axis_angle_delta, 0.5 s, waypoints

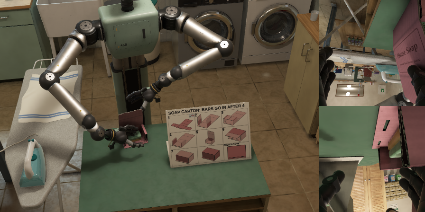R 509 -97 65, -11 84 -53, -99 -12 1, 90, tips 0 -54 145, 23 53 147, 0 53 146, -23 53 147. L 338 -70 136, 1 -80 -60, 100 2 0, 121, tips 0 69 145, 23 -69 147, 0 -69 147, -23 -69 146. Base. Camera 1971 -324 1561, -73 18 -66, 27 96 -4

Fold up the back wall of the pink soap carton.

right position: 0.0 0.0 -0.9; rotation: -0.11 -0.98 -0.19 1.6; gripper: 8.9; thumb: 0.0 0.0 0.0; index: 0.0 -0.3 0.1; middle: 0.0 0.0 -0.1; ring: 0.0 0.0 0.0
left position: 2.3 4.5 -1.0; rotation: 0.37 0.73 0.58 15.0; gripper: 12.6; thumb: 0.0 0.6 -0.2; index: 0.0 0.0 0.0; middle: 0.0 0.0 0.0; ring: 0.0 0.0 0.0
base: 0.0 0.0 0.0
